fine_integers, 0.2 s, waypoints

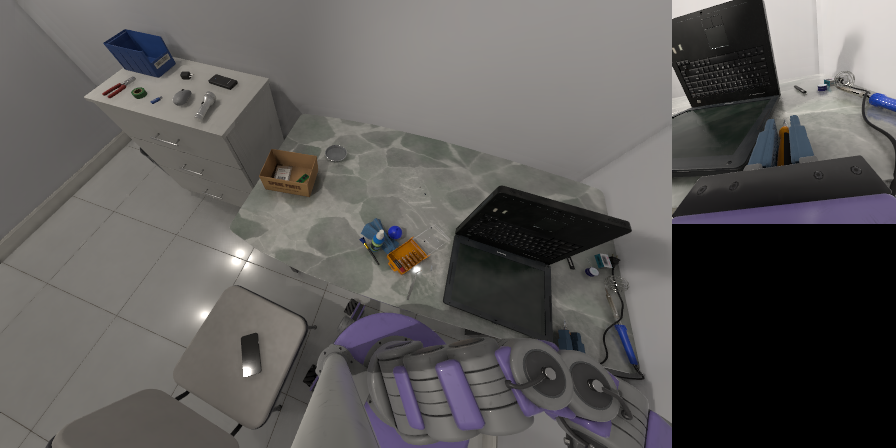R 417 -432 23, 96 29 0, 29 -96 1, 19. Base. Camera 25 169 796, 38 25 -89, 54 -84 0
41666,-43169,2259,-20693,-3191,-20689,1938,0,0,0

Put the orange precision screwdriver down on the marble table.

41628,-43212,1930,-20697,-3184,-20686,0,4,6,3
